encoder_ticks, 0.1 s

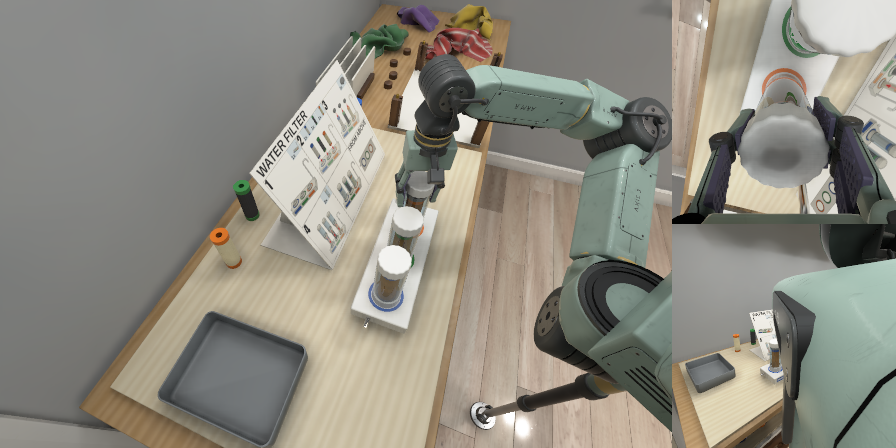R joints 62 108 -63 118 -61 104 -82, 592 13 164, 0 0 -100, 56 83 0, 57. Torso joints 613. Base. Camera 299 396 685, 50 -31 -81, -55 -84 -2
2752,3273,1333,3389,1356,3233,1118,57,613,0,0,2048

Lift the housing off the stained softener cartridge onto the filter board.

2749,3269,1337,3388,1354,3239,802,48,614,0,0,2048
